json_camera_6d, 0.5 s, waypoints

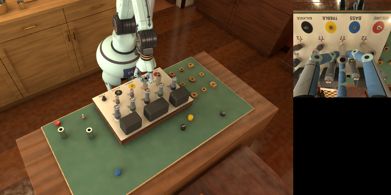R -5 -91 1174, -3 64 77, 100 -4 7, 19, tips 0 -16 145, 16 10 145, -15 9 145. Base. Camera 999, 3 -64 -77
{"arm": {"position": [-0.005, -0.091, 1.174], "rotation": [-0.077, -0.768, 0.636, 0.997, -0.040, 0.073], "gripper": 0.019, "thumb": [0.000, -0.016, 0.145], "index": [0.016, 0.010, 0.145], "middle": [-0.015, 0.009, 0.145]}, "base": [0.000, 0.000, 0.000]}

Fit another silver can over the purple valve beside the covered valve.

{"arm": {"position": [-0.007, -0.066, 1.206], "rotation": [-0.078, -0.767, 0.637, 0.997, -0.041, 0.073], "gripper": 0.030, "thumb": [0.000, 0.016, 0.123], "index": [-0.022, -0.013, 0.109], "middle": [0.023, -0.014, 0.109]}, "base": [0.000, 0.000, 0.000]}
